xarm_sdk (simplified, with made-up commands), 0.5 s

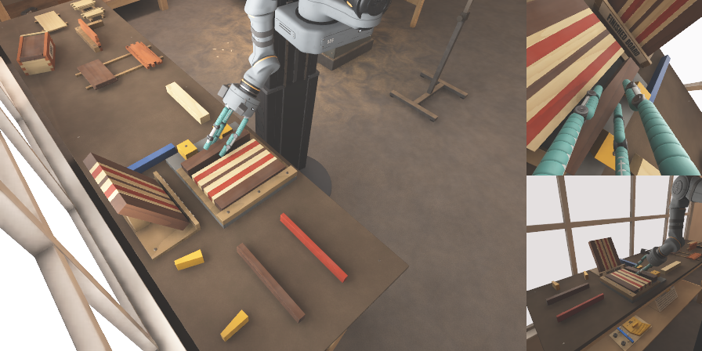R 184 -459 63, 12 -68 -72, 12 -71 70, 48. Base. Camera 916 -710 863, -54 32 -78, 51 86 0
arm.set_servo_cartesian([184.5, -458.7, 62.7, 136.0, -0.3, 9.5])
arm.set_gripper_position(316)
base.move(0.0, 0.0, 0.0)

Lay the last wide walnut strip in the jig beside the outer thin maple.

arm.set_servo_cartesian([184.4, -457.6, 56.7, 133.2, -0.3, 9.4])
arm.set_gripper_position(416)
base.move(-0.1, 0.0, 0.0)
